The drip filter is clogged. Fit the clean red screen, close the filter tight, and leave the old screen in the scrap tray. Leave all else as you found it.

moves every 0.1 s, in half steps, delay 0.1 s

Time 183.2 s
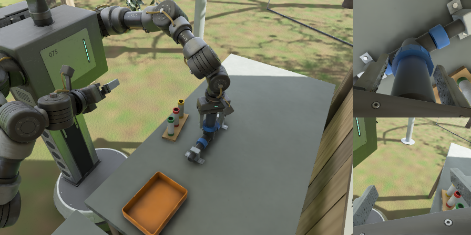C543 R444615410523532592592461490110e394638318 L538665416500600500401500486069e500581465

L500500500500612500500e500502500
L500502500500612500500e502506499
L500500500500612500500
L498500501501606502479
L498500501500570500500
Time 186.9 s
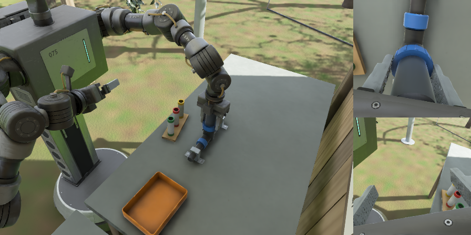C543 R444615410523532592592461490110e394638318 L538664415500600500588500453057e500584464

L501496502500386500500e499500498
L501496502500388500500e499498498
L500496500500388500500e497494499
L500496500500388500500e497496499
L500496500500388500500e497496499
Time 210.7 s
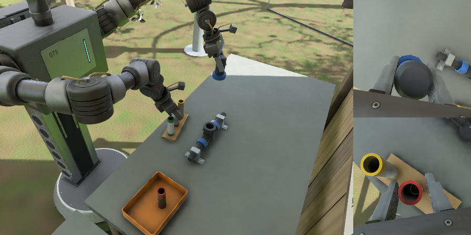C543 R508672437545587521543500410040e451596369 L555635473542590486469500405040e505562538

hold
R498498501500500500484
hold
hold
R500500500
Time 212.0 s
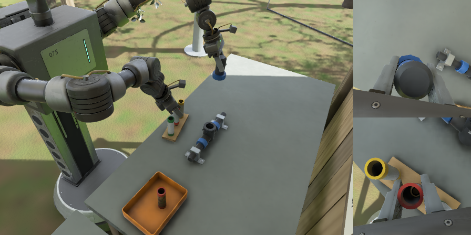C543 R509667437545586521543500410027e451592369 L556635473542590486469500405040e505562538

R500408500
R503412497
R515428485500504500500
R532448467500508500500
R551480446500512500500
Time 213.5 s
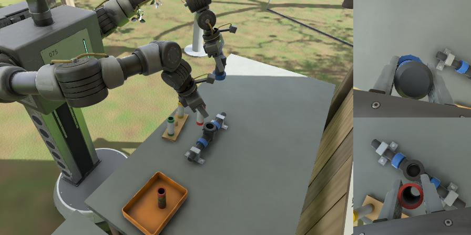C543 R531647414549586513525500403027e448582369 L555635473542590486469500405040e505563538

R537512511
R547516515
R545518514
R530518509
R515518505
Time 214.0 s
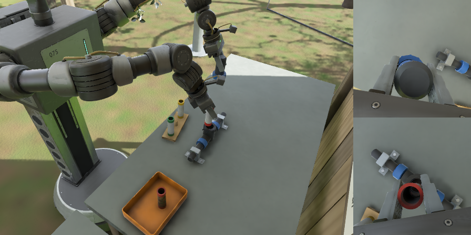C543 R541651417548587513526500403027e453586380 L556635473542590486469500405040e505562538

R504518498
R499518498
R500516500
R500516500
R500516500
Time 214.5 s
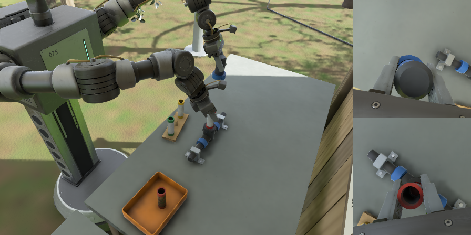C543 R542656417549586513525500403027e454589380 L555635473542590486469500405040e505563538

R500516500
hold
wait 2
R498502501500500500521
hold
hold
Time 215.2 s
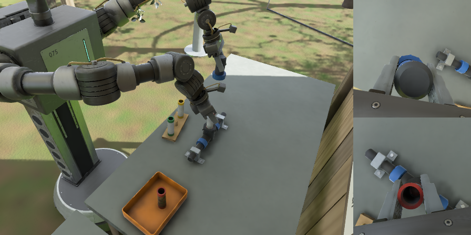C543 R542658417549586513525500403027e454590380 L555635473542590486469500405040e505562538

hold
hold
hold
hold
R499498498
R492486497 L493498488500504500500
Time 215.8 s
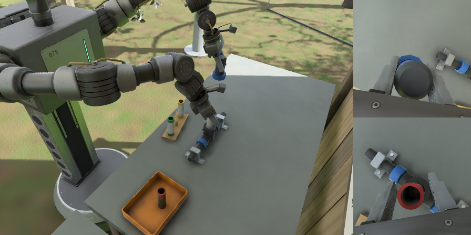C543 R542658417549586513525500403048e454591380 L555635473542590486469500405040e505563538

R481464495 L483496464500510500500
R466440490 L469492437500516500500
R453422485 L459490413500522500500
R443422472500504500510e467438447 L453490403500526500500e503482438
R433440454501510502500 L452490401500526500500e499482435
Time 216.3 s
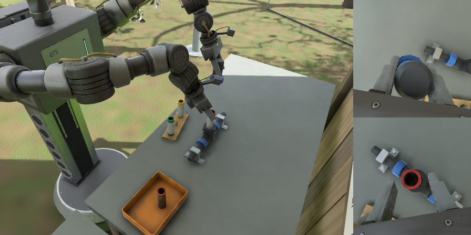C543 R536647415549586513525500403048e450583373 L550634461540590481459500409040e506561531

R427460439501516502522 L452490401500526500500e498484434
R423476428502520504500 L452492401500526500500e497490434
R423486424500520504512 L453490403500526500500e495490435
R424488421500520504500 L455490408500526500500e493492436
R423486424499522503512e443470435 L461490421497522499500
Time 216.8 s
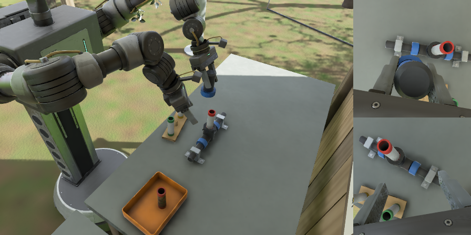C543 R515637398549587505510500401082e436573351 L537632433534590472437500423040e505557510

R423488424499522503500e438462444 L473494444497516499500
R424488426500520504511e435464447 L482496468500510500500
R427488429500520504500e433462452 L493498488
R438490439502518504505e442468464
R453492455501514502500
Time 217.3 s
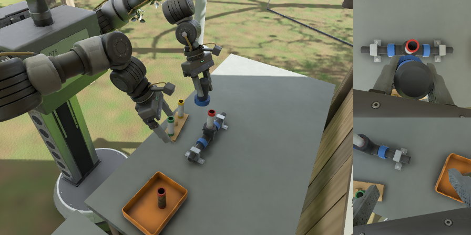C543 R496633378548588496492500400110e420564337 L532631422531590469429500430040e504556504

R472496475
R489500489
hold
hold
hold
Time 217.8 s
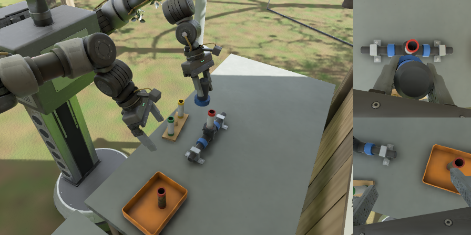C543 R491633373547588494487500401110e416563335 L532631422531590469429500429040e504556504

L515498483
L532498467
L542502456
L541504457
L527514471
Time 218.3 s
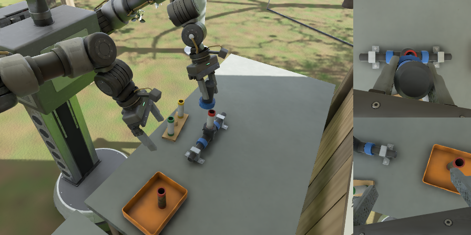C543 R491633374547588494487500401110e416563335 L538631416531590469429500430040e504559496

L512524488
L504534498
L501542502
L501552502
L500562500
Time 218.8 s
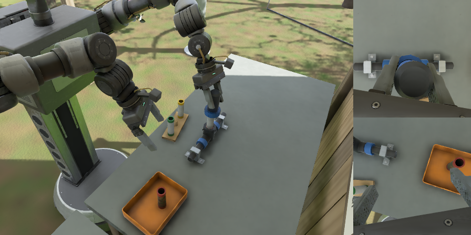C543 R491633374547588494488500401110e416563335 L541639413531590469429500429040e506565494

L499562498
L498558501
L498544501
L498530501e505514496
L498522501e503508497
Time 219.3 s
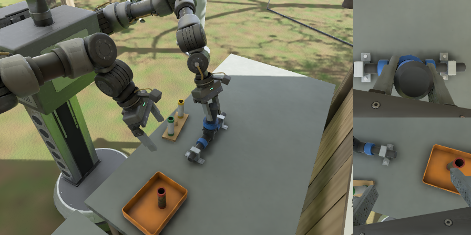C543 R491633374547588494488500401110e416563335 L541654413531590469429500429040e509573493

L498518501e503508497
L500512500e502506499
hold
R500498500
hold
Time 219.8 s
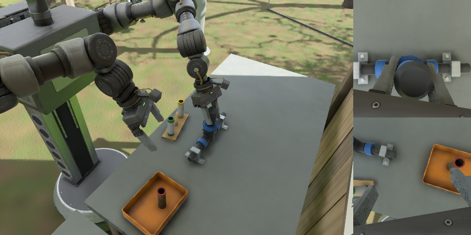C543 R491633374547588494488500401110e416563335 L541657413531590469429500429040e510574492

hold
L500502500500500500532
hold
hold
hold
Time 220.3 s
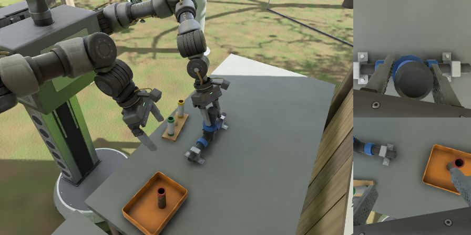C543 R491633374547588494488500401110e416563335 L541657413531590469429500429067e510574492

hold
hold
L498502501504500505500
L495506504514500514500
L494510507522500521500
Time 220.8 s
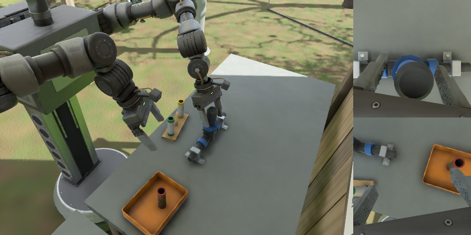C543 R491633374547588494488500401110e416563335 L541658414527592472429500429072e509574490

L494512507525500524500
L493516505525500524500
L492518506525500524500
L492520508523500523500
L494524507519498520500
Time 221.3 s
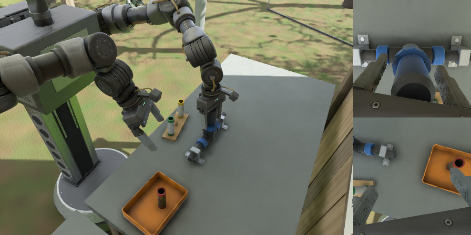C543 R491633374547588494488500401110e416563335 L539661415508599492429500430072e505576476

L497518503514478514500
L498508501508442508500
L498502501501412502500
L499500503500402500500e504514498
L501500502500400500500e499502498
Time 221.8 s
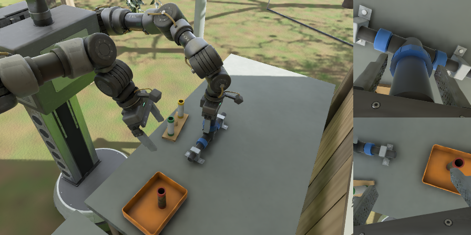C543 R491633373547588494488500401110e416563335 L538664416500600500476500403072e501584465

L500500500500402500500
L499500498500402500500e500502500
L500498500500402500500e499496498
L500500500500422500500
L501500502500460500500
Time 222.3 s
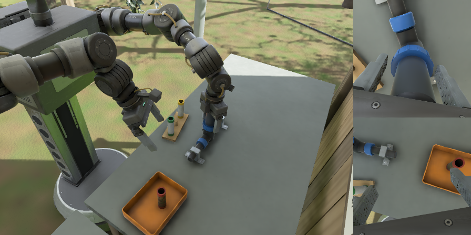C543 R491633373547588494488500401110e416563335 L538664415500600500556500417072e501585465

hold
hold
L497500499500500500477
hold
hold
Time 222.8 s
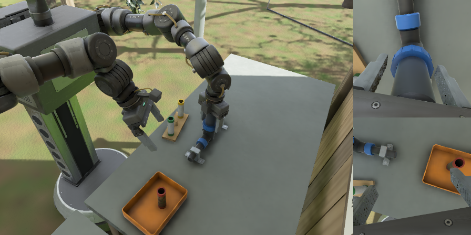C543 R491633373547588494488500401110e416563335 L538664415500600500560500420058e501585465

hold
hold
hold
hold
L501500502500500500490
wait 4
L501500502500546500500
L501500502500590500500
L501500502500610500500
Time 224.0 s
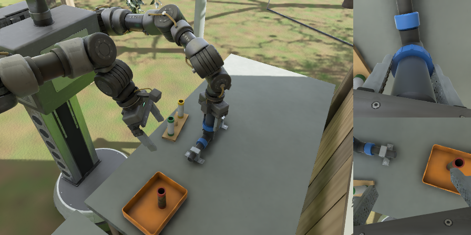C543 R491633373547588494488500401110e416563335 L538664415500600500542500409057e500583465

L501500502499610498500
L501500502499614498500e498488501
L500500500500612500500e499500498
L500500500500614500500e500502500
L500500500500612500500e500502500
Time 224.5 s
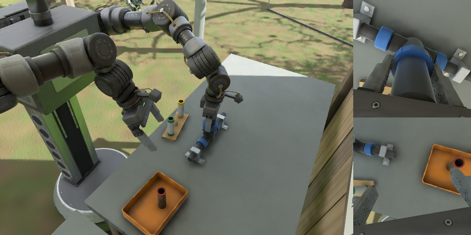C543 R491633373547588494488500401110e416563335 L538665416500600500446500416057e500581465

L500500500500610500500e501502502
L500500500500610500500e501500502
L500500500500612500500e501502502
L500500500500614500500e501502502
L500500500500612500500
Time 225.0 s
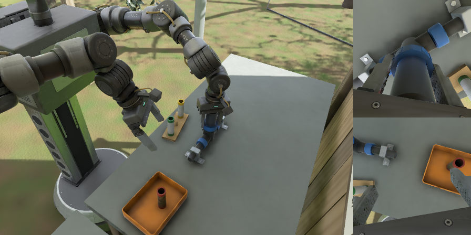C543 R491633374547588494488500401110e416563335 L538665416500600500400500500057e500581465

L500500500500612500500e499496503
L500500500500612500500e502502504
L500500500498604501513
L500500500498570501500
L500500500500530500500
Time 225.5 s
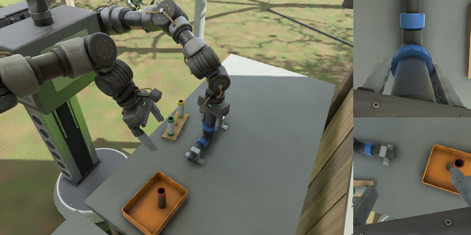C543 R491633373547588494488500401110e416563335 L538665416500600500442500582057e499580465

L500498500
hold
hold
hold
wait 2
L500500500500456500500
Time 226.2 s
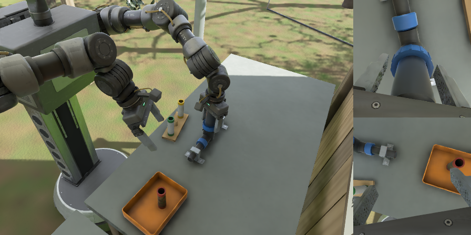C543 R491633374547588494488500401110e416563335 L538665416500600500447500585070e499579465

L500500500500410500500
L498500501500388500500
L498500501500388500500
L500500500500388500500
L500500500500386500500e501510497
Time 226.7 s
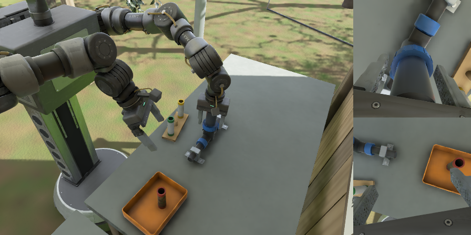C543 R491633374547588494488500401110e416563335 L538665416500600500401500510070e501585465

L500500500500388500500e500498500
L498498501500388500500e500496500
L498498501500388500500e500500500
L500500500500388500500e499502498
L500500500500388500500e499500498
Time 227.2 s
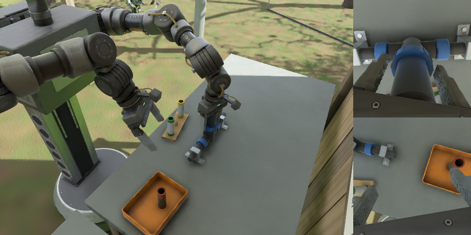C543 R491633374547588494488500401110e416563335 L538665416500600500438500421070e501585465

L500500500500386500500e500500500
L498500501500386500500e500498500
L498498501500388500500e499500498
L500498500500388500500e499502498
L500500500500390500500e500500500
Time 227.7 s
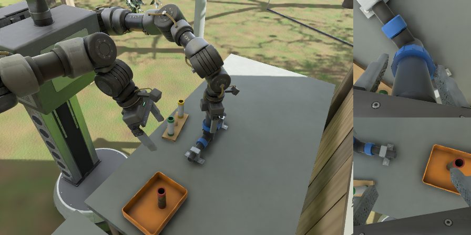C543 R491633374547588494488500401110e416563335 L538664416500600500534500406070e501585464

L500500500500388500500e498494501
L500498500500388500500
L500498500500386500500e500504500
L500500500500386500500e501498502
L501500502500388500500e501498502
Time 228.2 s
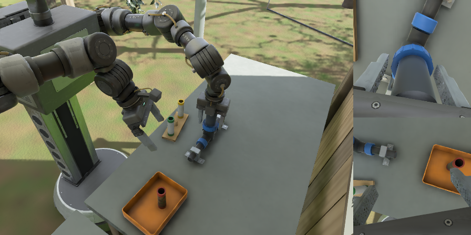C543 R491633373547588494488500401110e416563335 L539664415501600500598500480070e500585464

L498500501498388501500e501496502
L498500501498388501500e501496502
L500498500500386500500e498496501
L500498500500388500500e499500498
L500498500500386500500
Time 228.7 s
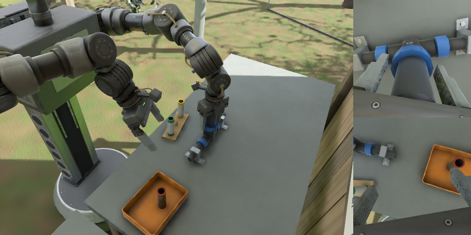C543 R491633374547588494488500401110e416563335 L538664416500600500576500565070e500584465

L500500500498388501500e504512498
L500502500498394501479e502506499
L501500502500430500500
L498498501500470500500
hold
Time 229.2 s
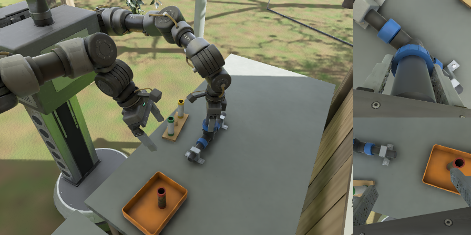C543 R491633373547588494488500401110e416563335 L538664415500600500505500600057e501586464

hold
hold
hold
L498498501500546500500
L498498501500590500500
L498498501500610500500
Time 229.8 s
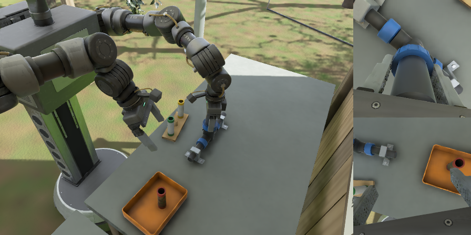C543 R491633373547588494488500401110e416563335 L538664415500600500515500599057e501586464

L498498501500612500500e494474502
L498498501500614500500
L498498501500614500500e496486502
L499498503500612500500e500498500
L499498503500612500500e500500500
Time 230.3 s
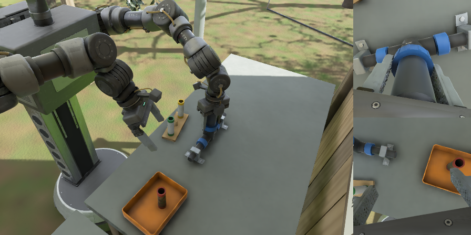C543 R491633373547588494488500401110e416563335 L538664415500600500595500530057e500581465

L499498503500612500500e500502500
L501498502500614500500
L501498502500612500500e500500500
L501498502499612498500e503502501
L501498502499610498500e503502501
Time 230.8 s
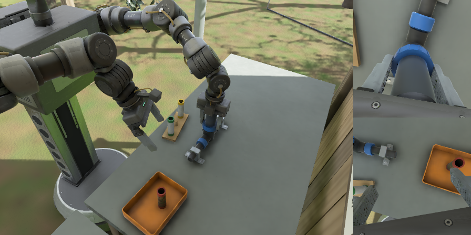C543 R491633373547588494488500401110e416563335 L538665415500600500582500443057e499581465

L501498502500614500500
L501498502500612500500e499494503
L500498500499614498500e502500504
L500498500499614498500e503504503
L500498500500614500500e501502502
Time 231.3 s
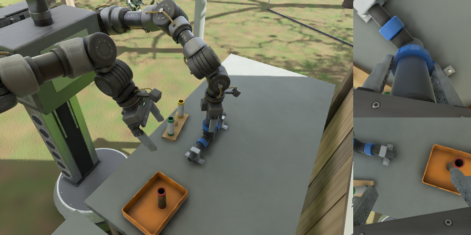C543 R491633373547588494488500401110e416563335 L538665416500600500485500401057e500581465

L500498500500612500500e501500502
L500498500500612500500e500496504
L500498500500612500500e500500500
L500498500500614500500e501500502
L500498500498612501500e503502501
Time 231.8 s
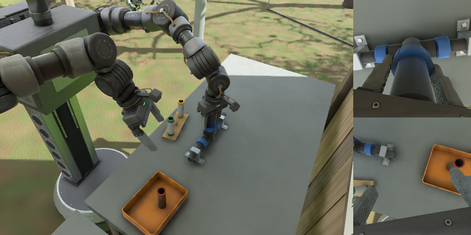C543 R491633373547588494488500401110e416563335 L538665416500600500408500460057e500581465

L500498500500612500500e501500502
L500498500500612500500e500500500
L500498500500612500500e499496503
L500498500500612500500e498496501
L500498500500606500512
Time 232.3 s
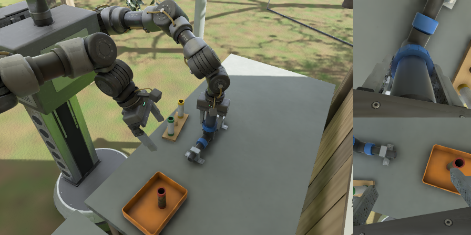C543 R491633374547588494488500401110e416563335 L538665416500600500417500556057e500581465

L500498500500570500500
L498498501500530500500
hold
L500500500
hold
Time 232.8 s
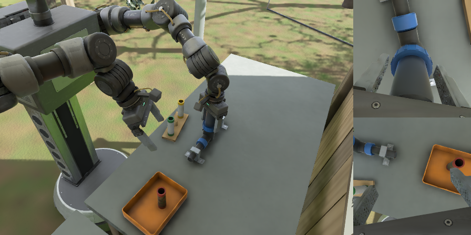C543 R491633373547588494488500401110e416563335 L538665416500600500448500585069e499579465

hold
hold
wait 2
L500500500500456500500
L500500500500410500500
L500500500500388500500
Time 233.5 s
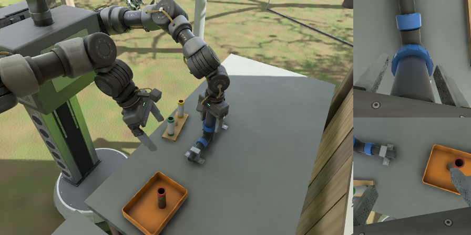C543 R491633374547588494488500401110e416563335 L538665415500600500424500565069e500581465

L500500500500388500500
L501498502500390500500
L499500503500388500500e502508499
L498498501500386500500e500500500
L497498499500388500500e499498498
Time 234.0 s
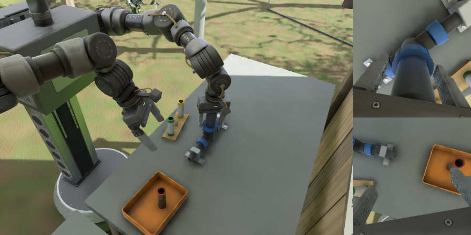C543 R491633374547588494488500401110e416563335 L538665416500600500404500471069e500585465

L499498498500386500500e499500498
L500500500500388500500e500500500
L501500502500390500500e500500500
L500500500500388500500e500502500
L500500500500388500500e500502500
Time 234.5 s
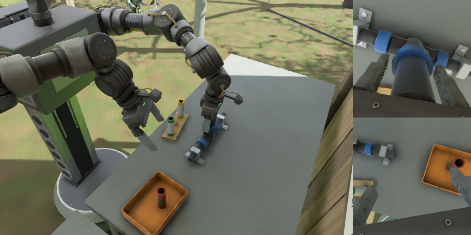C543 R491633373547588494488500401110e416563335 L538664416500600500465500406069e500585464

L498500501500388500500e500498500
L500498500500388500500e499494503
L500498500500386500500e498496501
L500500500500388500500e500502500
L500498500500388500500e500502500
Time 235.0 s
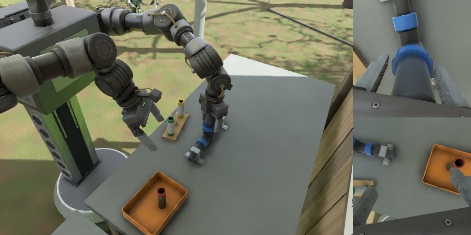C543 R491633373547588494488500401110e416563335 L538664416500600500568500427069e500584464

L500498500500386500500e500502500
L500500500500388500500e500500500
L498500501500388500500e500498500
L498500501500386500500e501500502
L500498500500388500500e501502502
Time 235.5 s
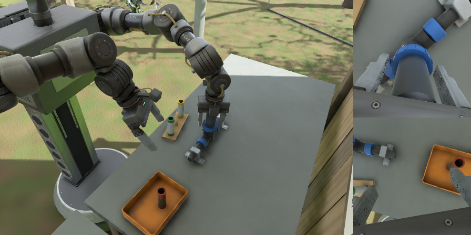C543 R491633374547588494488500401110e416563335 L538664416500600500598500519069e500585464

L500498500498388501500e500496500
L500500500498386501500e500498500
L501500502500388500500
L500498500500388500500e501508497
L498500501500394500480
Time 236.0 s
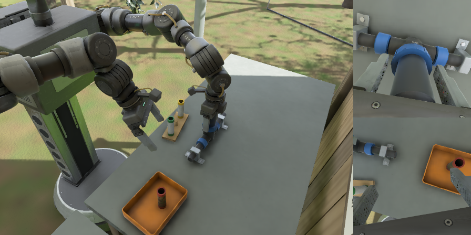C543 R491633373547588494488500401110e416563335 L538664416500600500536500593069e500586464

L498500501500430500500
L500500500500470500500
hold
hold
hold
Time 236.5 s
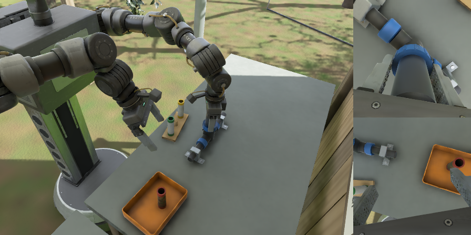C543 R491633374547588494488500401110e416563335 L538664415500600500504500600057e501587464

L501500502500500500500
L501500502500500500490
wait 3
L500500500500546500500e498482505
L500500500500590500500
L500500500500612500500
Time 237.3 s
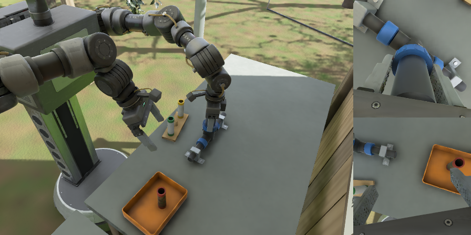C543 R491633374547588494488500401110e416563335 L538664416500600500534500594057e500584464

L500500500500612500500
L500500500500614500500
L500500500500614500500e498490501
L500500500500614500500e500500500
L500500500500612500500e501500502
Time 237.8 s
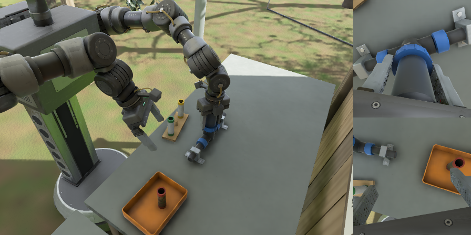C543 R491633374547588494488500401110e416563335 L538664416500600500598500520057e500581465

L500500500500612500500e500500500
L500500500500612500500e500500500
L500500500500612500500e500500500
L500500500500612500500e500500500
L500500500500612500500e500502500
